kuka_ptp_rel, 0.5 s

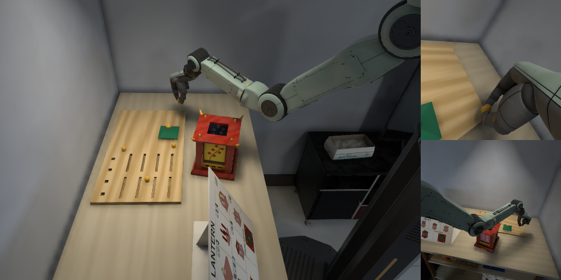R joints 17 35 66 -9 -65 15, 772 -229 128, 0 0 -100, 85 -52 0, 3, tips 20 40 148, 22 71 150, 8 53 80, -13 49 71. Torso joints 708. Base. Camera 228 728 846, 28 -70 -66, -91 -40 3

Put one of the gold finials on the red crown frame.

PTP_REL {A1 -1.45, A2 -12.09, A3 27.35, A4 -2.32, A5 -16.15, A6 2.81}
GRIP(0.0)
SET_middle({middle_x 0.1, middle_y 1.1, middle_z -3.5})
SET_ring({ring_x 0.0, ring_y 1.1, ring_z -3.4})
